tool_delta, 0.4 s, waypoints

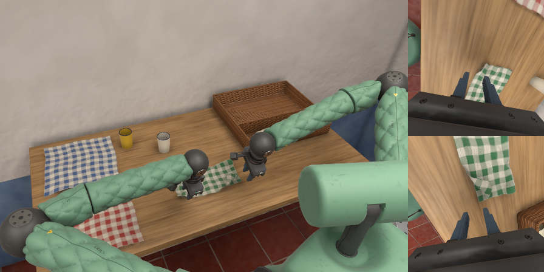R 206 940 934, -10 96 27, -32 -28 90, 32. L -28 940 834, -13 96 26, -43 -29 86, 32. Base. Camera 1019, 2 63 78, 100 -4 0

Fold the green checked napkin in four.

R498499495501500500499 L500499494503501500500 B500500500
